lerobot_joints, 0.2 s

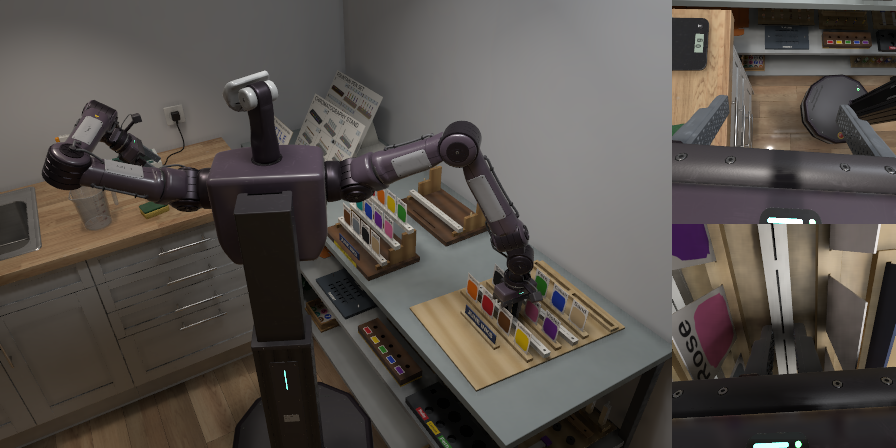R joints 29 126 -126 93 1 27 49, -85 -650 34, 0 -1 -100, -37 93 -1, 19. L joints 42 130 -35 117 -54 65 50, 332 378 360, 22 -60 -77, -94 -35 0, 110. Torso joints 780. Base. Camera -1214 -172 1162, 82 0 -57, -3 -100 -5
{"right_j1.pos": 29.5, "right_j2.pos": 125.5, "right_j3.pos": -126.1, "right_j4.pos": 93.4, "right_j5.pos": 1.5, "right_j6.pos": 26.6, "right_j7.pos": 49.1, "right_grip.pos": 17, "left_j1.pos": 42.4, "left_j2.pos": 130.5, "left_j3.pos": -35.4, "left_j4.pos": 117.5, "left_j5.pos": -53.6, "left_j6.pos": 65.3, "left_j7.pos": 49.7, "left_grip.pos": 100, "t1.pos": 780.3, "forward.pos": 0.0, "left.pos": 0.0, "turn_left.pos": 0.0}

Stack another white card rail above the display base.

{"right_j1.pos": 24.9, "right_j2.pos": 130.8, "right_j3.pos": -121.3, "right_j4.pos": 96.9, "right_j5.pos": 0.0, "right_j6.pos": 29.0, "right_j7.pos": 48.6, "right_grip.pos": 0, "left_j1.pos": 42.3, "left_j2.pos": 130.4, "left_j3.pos": -35.4, "left_j4.pos": 117.4, "left_j5.pos": -53.6, "left_j6.pos": 65.3, "left_j7.pos": 49.6, "left_grip.pos": 100, "t1.pos": 780.4, "forward.pos": 0.1, "left.pos": 0.0, "turn_left.pos": 0.0}
